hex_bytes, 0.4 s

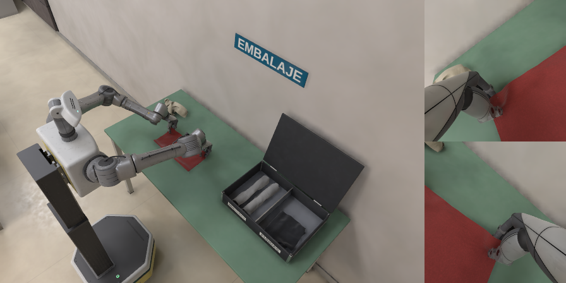R -32 1575 1297, -18 96 -19, 66 26 71, 5, tips 17 40 134, 25 61 135, 6 61 135, -11 60 131. L -252 1576 1501, -18 97 -19, -66 -26 -71, 3, tips 17 -41 135, 25 -60 136, 7 -60 136, -11 -60 132. Base. Camera 1603, 2 75 67, 100 -2 0

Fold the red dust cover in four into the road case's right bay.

8028457F3800800800C187EA78F7FF7FE86D80F7FF87F80E80087D7FE8027B07EA800800800C247E98787F38047768028027848028007777FF800800800
